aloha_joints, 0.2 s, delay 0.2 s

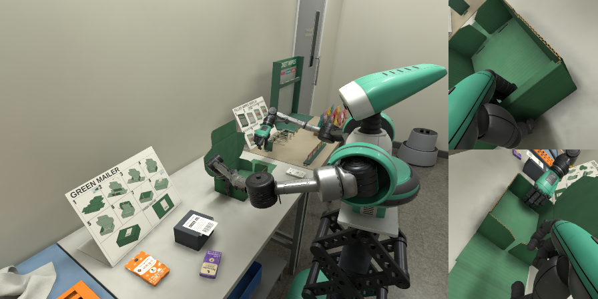R joints 56 46 -31 72 99 -92 -72, 536 -270 120, 2 14 -99, 6 99 14, 30, tips 16 16 107, 16 78 107, 6 43 74, -10 40 66, -21 39 60. L joints 80 26 -83 60 109 -70 -70, 560 76 22, 0 8 -100, 13 99 8, 5, tips 16 -38 123, 20 -58 125, 4 -57 123, -12 -56 122, -28 -57 110. Torso joints 266. Base. Camera 54 990 758, 46 -78 -43, -86 -50 -1
[1.391, 0.451, -1.456, 1.052, 1.896, -1.217, -1.229, 0.05, 0.016, -0.038, 0.123, 0.020, -0.058, 0.125, 0.004, -0.057, 0.123, -0.012, -0.056, 0.122, -0.028, -0.057, 0.110, 0.975, 0.802, -0.547, 1.264, 1.733, -1.613, -1.259, 0.31, 0.016, 0.016, 0.107, 0.016, 0.078, 0.107, 0.006, 0.043, 0.074, -0.010, 0.040, 0.066, -0.021, 0.039, 0.060, 0.266, 0.000, 0.000, 0.000]

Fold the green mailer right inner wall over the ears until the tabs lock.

[1.385, 0.443, -1.460, 1.039, 1.895, -1.216, -1.234, 0.00, 0.016, -0.049, 0.119, 0.020, -0.055, 0.124, 0.004, -0.054, 0.122, -0.013, -0.055, 0.121, -0.028, -0.057, 0.110, 0.958, 0.752, -0.572, 0.990, 1.674, -1.615, -1.534, 0.31, 0.016, 0.015, 0.106, 0.016, 0.078, 0.108, 0.006, 0.043, 0.075, -0.010, 0.040, 0.066, -0.021, 0.039, 0.060, 0.266, 0.000, 0.000, 0.000]
